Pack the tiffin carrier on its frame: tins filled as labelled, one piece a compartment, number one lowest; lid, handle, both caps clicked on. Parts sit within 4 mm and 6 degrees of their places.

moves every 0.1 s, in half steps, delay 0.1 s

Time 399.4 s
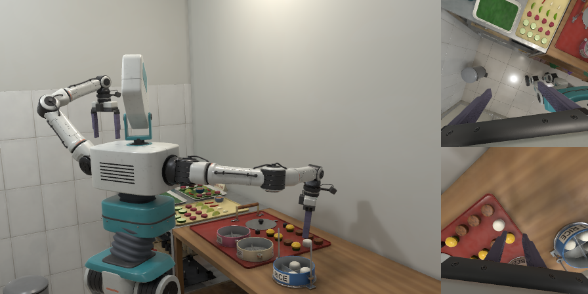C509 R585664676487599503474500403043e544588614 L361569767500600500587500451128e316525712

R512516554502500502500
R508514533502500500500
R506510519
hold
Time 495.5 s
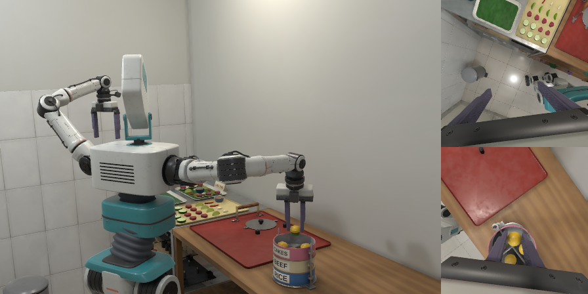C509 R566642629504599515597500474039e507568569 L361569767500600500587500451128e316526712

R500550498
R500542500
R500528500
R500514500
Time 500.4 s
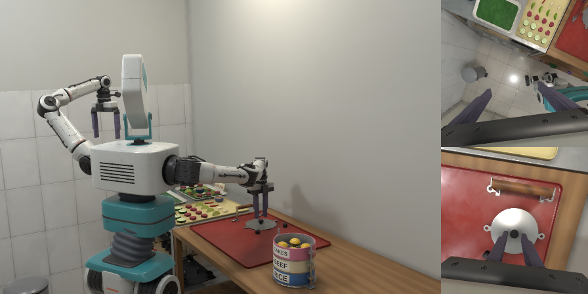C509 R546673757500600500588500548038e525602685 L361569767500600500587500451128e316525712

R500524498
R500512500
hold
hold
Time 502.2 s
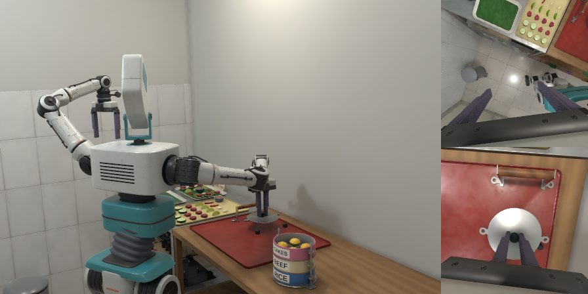C509 R547665744500600501592499539025e534602672 L361569767500600500587500451128e316525712

R506454400498536502500
R508456398498536502500
R510458398498536502500
R510460398498536502500
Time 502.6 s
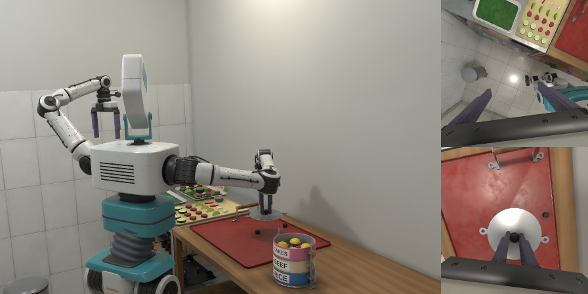C509 R549654719501600501599499510025e544599645 L361569767500600500587500451128e316525712

R508460398498536502500
R508462396500536502500
R508464396500534502500
R510464396498534502500
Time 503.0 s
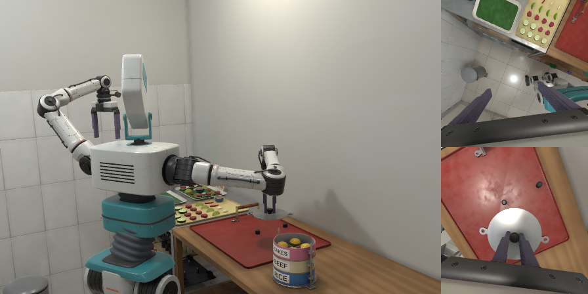C509 R551647700501600501599499487025e545595629 L361569767500600500587500451128e316525712

R510466394498536502500
R508468394500536502500
R508468394500536502500
R510468396500536502500
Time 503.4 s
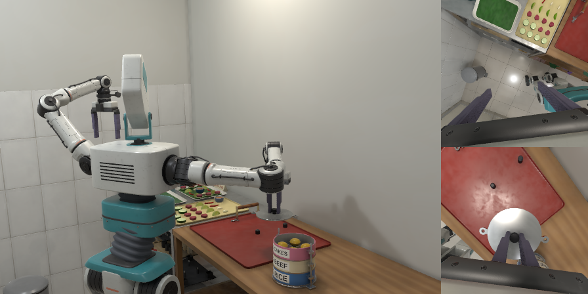C509 R553639674500600501591500458025e539583601 L361569767500600500587500451128e316525712

R510470396498534502500
R508474396498534502500e441458421
R508476394498536500500e434462426
R510476394500534500500e429468431
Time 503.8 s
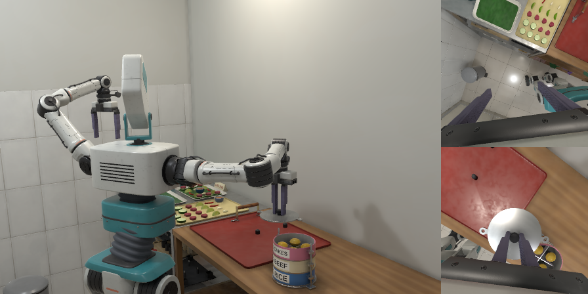C509 R556633651500600500576500435025e525573582 L361569767500600500587500451128e316526712

R510480392500534502500e429472439
R510486392498534500500e430478448
R510494394498532500500
R507504406498526500500
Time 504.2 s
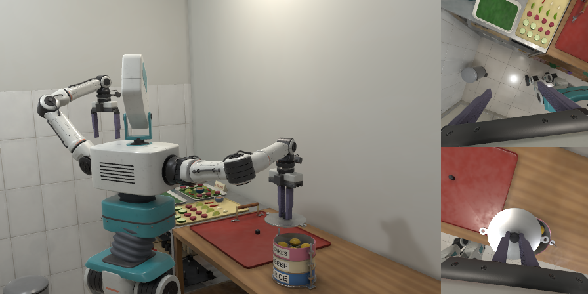C509 R558630630500600500560501420025e513569572 L361569767500600500587500451128e316525712

R505514424498516500500
R504522448500508500500
R503524474500504500500
R503518490
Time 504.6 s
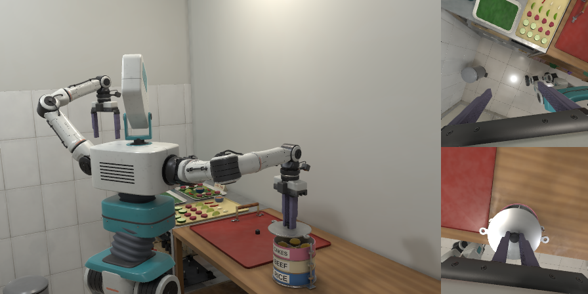C509 R559634615499600501550501413025e502567566 L361569767500600500587500451128e316525712

R500508498
hold
hold
hold
hold
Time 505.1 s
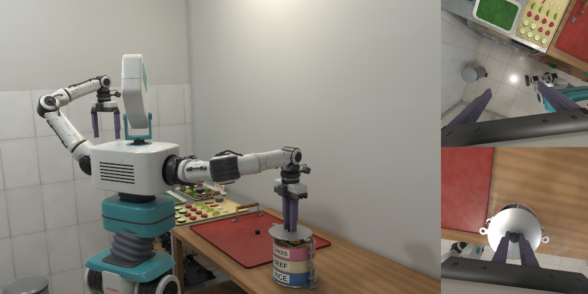C509 R559635615500600500550500413025e502567566 L361569767500600500587500451128e316525712

R513502508
R523506513498500502500
R521514512
R511520507
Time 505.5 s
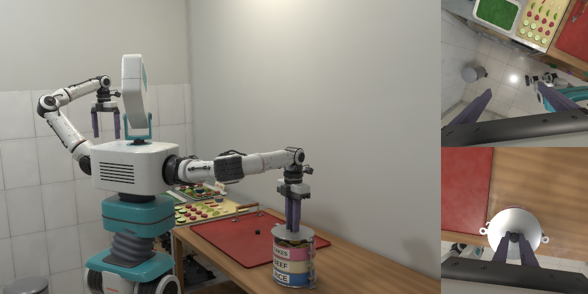C509 R562637617498600499550500413025e506567568 L361569767500600500587500451128e316525712

R504522502e502512498
R500524500
R500524500
R498520500
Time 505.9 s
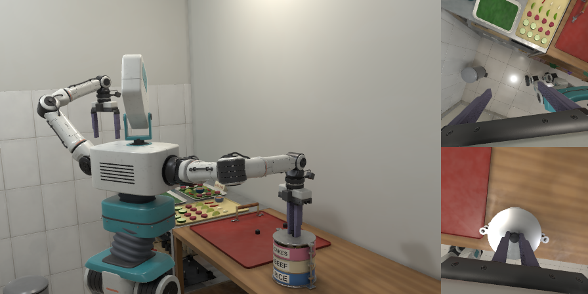C509 R563641617499600499550500413025e507569569 L361569767500600500587500451128e316525712

R498510500
R500504500
hold
hold
R500500500500500500514
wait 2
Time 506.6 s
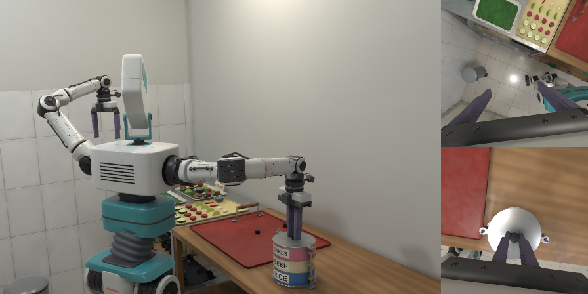C509 R563644617499600499550500413025e507569569 L361569767500600500587500451128e316525712

hold
hold
hold
R500488500
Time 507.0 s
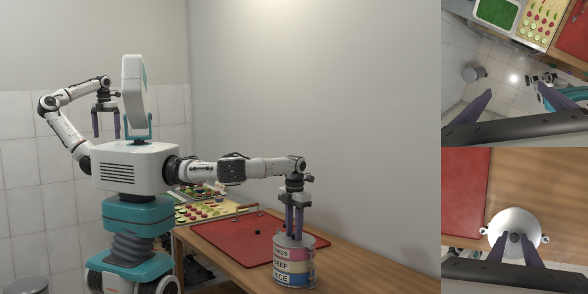C509 R563644617499600499550500413039e507569569 L361569767500600500587500451128e316525712

R500468500
R500454504
R498450516
R493460541
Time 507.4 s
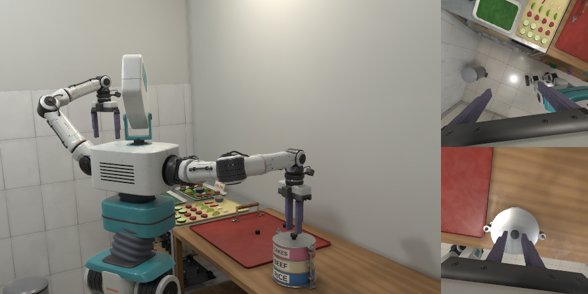C509 R563636618499600499550500413039e507568569 L361569767500600500587500451128e316525712

R485478575502500498500
R483494599e547514528
R479502608504500496500e556522537
R481506611506502497500
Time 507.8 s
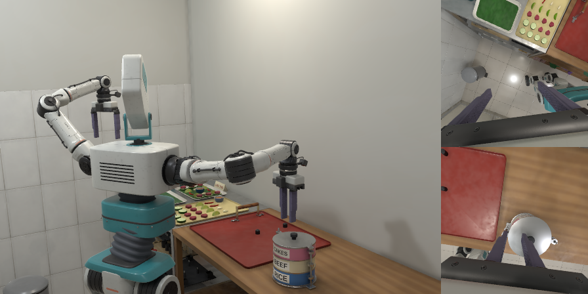C509 R559632635501600501550500413039e514569573 L361569767500600500587500451128e316525712

R481508609506502497500
R479512608506500497500
R479514610506500497500
R481514609506502497500
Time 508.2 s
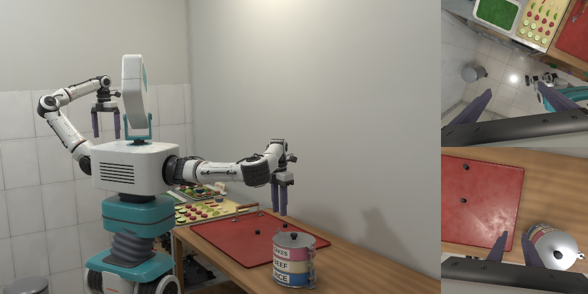C509 R554634662504600505549503413039e530576588 L361569767500600500587500451128e316525712

R481514609506502497500
R481514609507500495500
R481516609507500495500
R481516609506502497500
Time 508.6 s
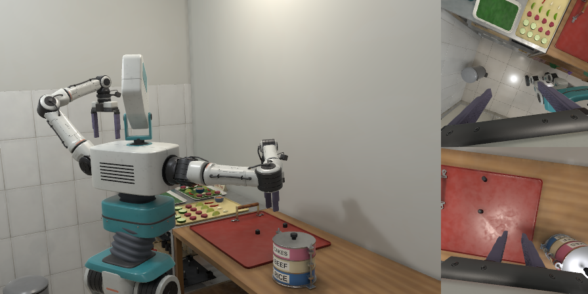C509 R550638686506599509548505413039e541586607 L361569767500600500587500451128e316525712

R481516609506502497500
R481516609507500495500e519530597
R479518608507500495500e511524598
R479516608507500495500
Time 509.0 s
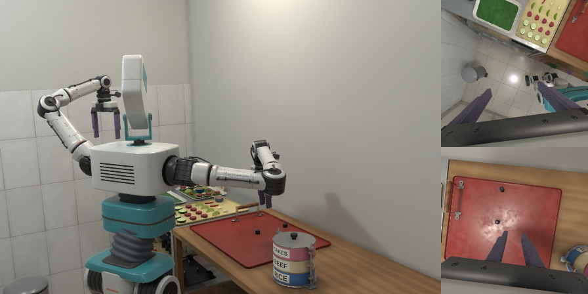C509 R546641707509599513548507412039e545593624 L361569767500600500587500451128e316526712

R480520606507500495500
R482520607507502495500
R481520609506502497500
R481520609506500497500
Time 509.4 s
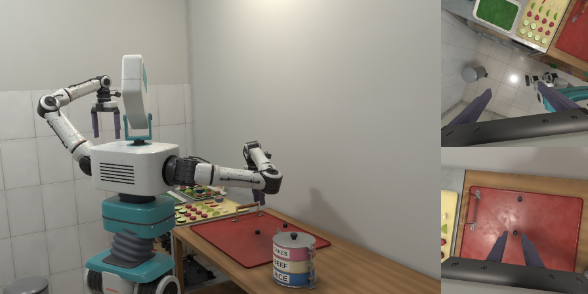C509 R541646734512598517547509412039e543599651 L361569767500600500587500451128e316526712

R481520609509500495500
R482522607509500495500
R484524607507500495500
R484524607507500495500
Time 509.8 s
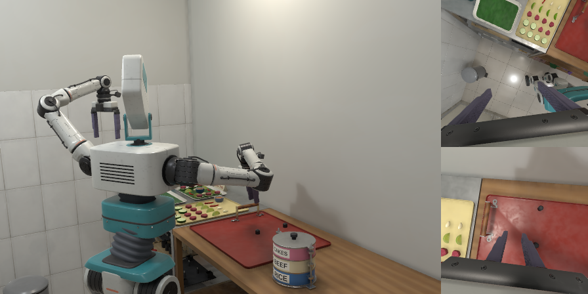C509 R537650755515597521547512413039e538600666 L361569767500600500587500451128e316526712

R482524605507502495500
R485524595506502497500
R489522579
R491520557504500498500
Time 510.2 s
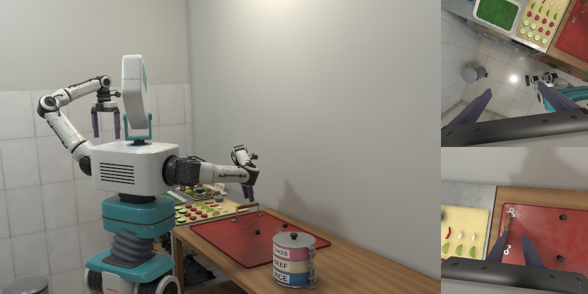C509 R533655777517596523546513412039e526600685 L361569767500600500587500451128e316526712

R496516538
R500510518
R501506506
hold
